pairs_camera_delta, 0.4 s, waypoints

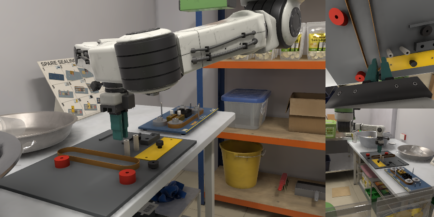R -118 72 858, 4 97 23, 46 -22 86, 13. Base. Camera 348, -4 -97 -23

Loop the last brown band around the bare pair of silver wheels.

position x=+1 y=+56 z=+13 | base forward=+0 left=+0 turn_left=+0.0
